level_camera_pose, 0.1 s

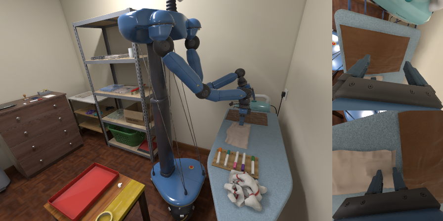R 514 575 966, -1 100 -2, 50 2 87, 30. L 617 462 1130, 29 94 -17, 82 -33 -47, 94. Base. Camera 1476, -3 41 91, 100 8 0
R628644491499600498550502587030 L654615533529594483582467453094 B500500500

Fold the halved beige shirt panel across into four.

R629645491499600498550502587030
